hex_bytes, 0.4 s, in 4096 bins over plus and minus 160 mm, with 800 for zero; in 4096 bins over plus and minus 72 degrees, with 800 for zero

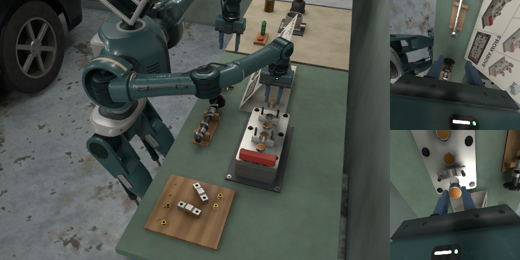R 281 819 1096, -1 100 0, -96 -1 29, 30. L 135 743 1344, 0 100 0, 95 0 -31, 52. Base. Camera 1823, 0 66 75, 100 0 0

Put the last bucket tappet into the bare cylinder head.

7ED8028A8804803820D4D800800800800800800880800800800
